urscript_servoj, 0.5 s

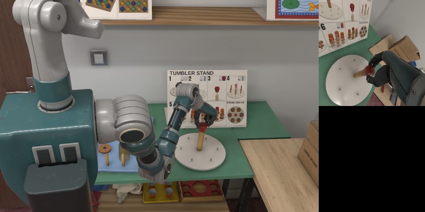R joints 18 14 34 99 -22 -93 32, 441 -528 1068, -3 0 -100, 24 -97 -1, 32, tips 12 23 124, 24 70 125, 7 71 125, -10 43 56, -22 42 50. Torso joints 918. Base. Camera -535 -111 1867, 81 -18 -56, -19 -98 4
servoj([0.3153, 0.2529, 0.5977, 1.7306, -0.3861, -1.6221, 0.5669])
rq_move(169)
set_thumb([0.012, 0.023, 0.124])
set_index([0.024, 0.070, 0.125])
set_middle([0.007, 0.071, 0.125])
set_ring([-0.010, 0.043, 0.056])
set_little([-0.022, 0.042, 0.050])
set_torso([0.918])
set_base([0.000, 0.000, 0.0000])

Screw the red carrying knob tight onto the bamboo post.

servoj([0.2993, 0.2783, 0.5937, 1.8803, -0.2267, -1.7063, 0.3533])
rq_move(135)
set_thumb([0.014, 0.016, 0.124])
set_index([0.024, 0.076, 0.125])
set_middle([0.007, 0.077, 0.125])
set_ring([-0.010, 0.042, 0.058])
set_little([-0.021, 0.039, 0.053])
